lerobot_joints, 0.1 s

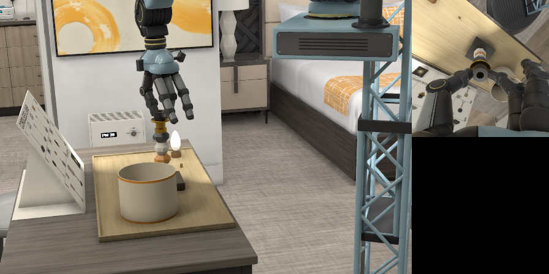R joints -65 54 -53 129 -103 -42 -15, 515 173 241, -1 -1 -100, -87 50 1, 27, tips 0 -27 175, 30 95 176, 0 24 177, -30 102 174. Torso joints 769. Camera -218 1822 683, 33 -90 -28, -94 -33 -3
{"j1.pos": -65.1, "j2.pos": 54.5, "j3.pos": -52.6, "j4.pos": 128.7, "j5.pos": -103.5, "j6.pos": -41.6, "j7.pos": -15.1, "grip.pos": 18, "thumb_x.pos": 0.0, "thumb_y.pos": -26.8, "thumb_z.pos": 175.4, "index_x.pos": 30.3, "index_y.pos": 95.0, "index_z.pos": 176.3, "middle_x.pos": 0.0, "middle_y.pos": 23.9, "middle_z.pos": 177.4, "ring_x.pos": -30.3, "ring_y.pos": 101.7, "ring_z.pos": 174.1, "t1.pos": 768.6}

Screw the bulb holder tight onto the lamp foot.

{"j1.pos": -66.8, "j2.pos": 56.2, "j3.pos": -54.6, "j4.pos": 128.8, "j5.pos": -101.6, "j6.pos": -43.6, "j7.pos": 5.5, "grip.pos": 8, "thumb_x.pos": 0.0, "thumb_y.pos": -8.6, "thumb_z.pos": 169.0, "index_x.pos": 30.3, "index_y.pos": 94.9, "index_z.pos": 176.4, "middle_x.pos": 0.0, "middle_y.pos": -3.5, "middle_z.pos": 166.0, "ring_x.pos": -30.3, "ring_y.pos": 108.4, "ring_z.pos": 169.9, "t1.pos": 768.9}
